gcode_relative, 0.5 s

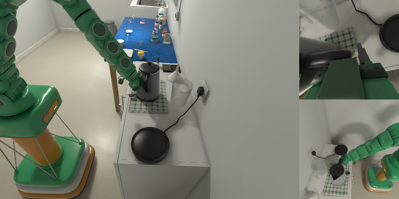R 714 87 116, 62 -6 -78, -10 -99 0, 50. Camera 705 -526 641, 3 73 -68, 100 1 5

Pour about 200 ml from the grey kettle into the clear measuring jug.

G91 G1 X-0.2 Y0.0 Z-0.7 A0.0 B0.0 C0.0 S0.0
